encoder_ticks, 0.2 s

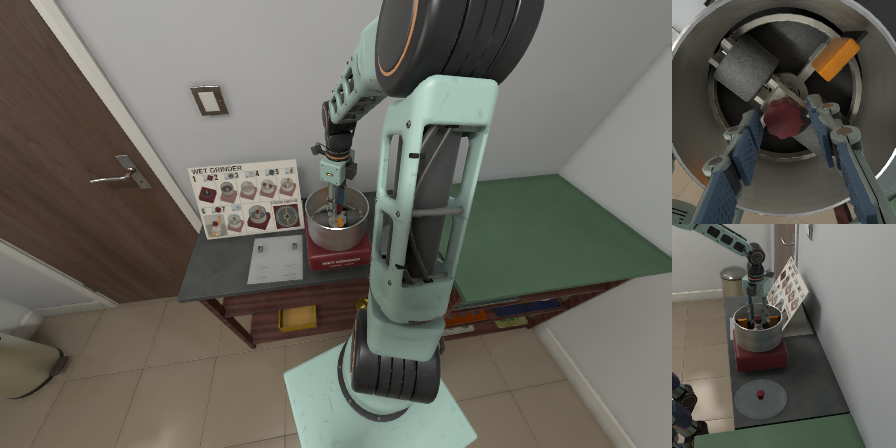R joints 32 20 20 108 -8 53 -47, 465 -115 217, 1 1 -100, 63 -78 0, 45. Torso joints 378. Base. Camera -9 103 713, 61 -28 -75, -41 -91 0
2411,2275,2275,3282,1961,2646,1509,45,378,0,0,2048

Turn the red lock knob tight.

2459,2284,2332,3279,1936,2654,1223,45,378,0,0,2048
